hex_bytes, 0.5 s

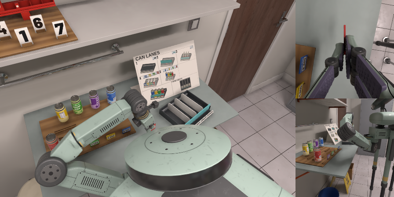R 42 811 593, 26 94 21, 63 0 -77, 2. Base. Camera 948, 3 72 69, 100 -4 0

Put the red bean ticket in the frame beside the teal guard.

D5098FA0E83D803769FFF800800800
